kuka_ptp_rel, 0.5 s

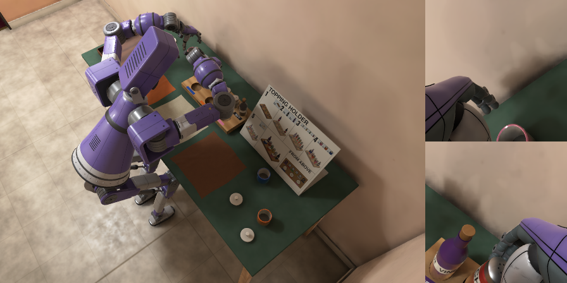R joints 125 13 -83 97 53 -91 79, 565 68 104, 1 -1 -100, 100 5 1, 33, tips 15 22 124, 24 70 125, 6 70 125, -10 43 56. L joints 123 65 -82 98 69 -66 36, 612 320 98, 0 0 -100, -100 0 0, 85, tips 15 3 124, 24 -97 126, 7 -97 125, -10 -40 66. Torso joints 277. Base. Camera -140 -892 1367, 31 42 -85, 80 -60 -1

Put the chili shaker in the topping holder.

R: PTP_REL {A1 -0.97, A2 0.01, A3 -0.38, A4 0.14, A5 -0.69, A6 0.25, A7 0.78}
R: GRIP(17.9)
L: GRIP(85.3)
